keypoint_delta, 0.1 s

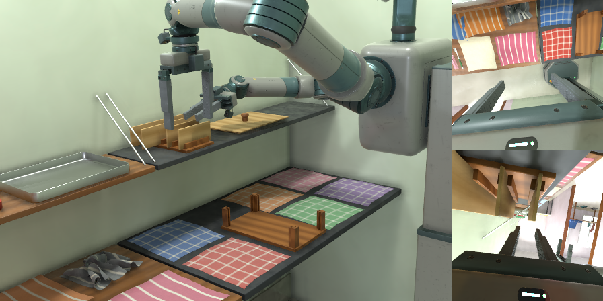R -125 374 1775, -61 23 -76, 78 1 -62, 41. L -102 283 1311, 0 100 0, 64 0 77, 128. Base. Camera 816, -1 27 96, 100 4 0

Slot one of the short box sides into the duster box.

R500504500499497501499496500 L500500500500500500500500500 B500500500
